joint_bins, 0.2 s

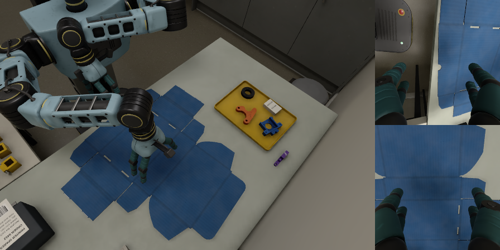R joints 106 20 -88 61 -86 96 -57, 601 -120 106, 17 2 -99, 15 -99 0, 112, tips 19 -66 131, 19 66 131, -19 66 131, -19 -66 131. L joints 113 -4 -80 104 -80 99 117, 301 -95 94, 27 4 -96, 95 15 27, 105, tips 19 60 131, 19 -61 131, -19 -61 131, -19 61 131. Torso joints 467. Base. Camera 830 -255 739, -34 38 -86, 68 73 6

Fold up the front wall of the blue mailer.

120 132 125 137 124 119 130 255 128 128 128 128 128 128 128 128 128 128 128 128 132 125 114 138 120 116 139 196 128 124 128 128 131 128 128 131 128 128 125 128 128 128 128 128
